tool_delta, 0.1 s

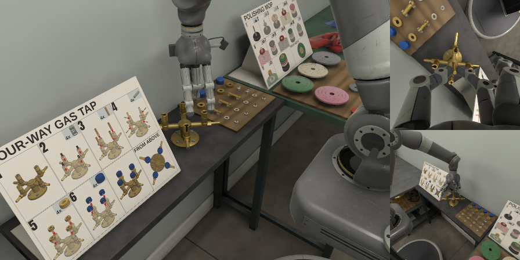R -7 551 901, 1 100 -5, 20 -5 -98, 4, tips 0 -16 175, 30 95 176, 0 11 177, -30 105 172. Base. Camera 727, 0 61 79, 100 0 0

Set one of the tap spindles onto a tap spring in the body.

R491499500500501484496t500512495i500500500m500482492r500503498 B500500500
